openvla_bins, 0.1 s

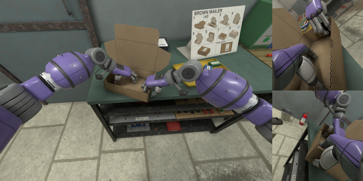R 66 19 535, -12 59 80, -93 -34 11, 4, tips 17 40 122, 25 58 126, 4 60 124, -12 61 120. L -61 -42 605, 0 53 85, -98 17 -11, 94, tips 13 9 124, 20 -99 125, 4 -101 125, -13 -101 122. Base. Head -5 51. Camera 458, 0 -63 -78

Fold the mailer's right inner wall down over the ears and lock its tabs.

128 128 128 128 128 128 0 128 128 128 128 127 128 128 128 128 128 128 128 128 128 128 128 128 128 240 128 128 128 128 128 128 128 128 128 128 128 128 128 128 128 128 128
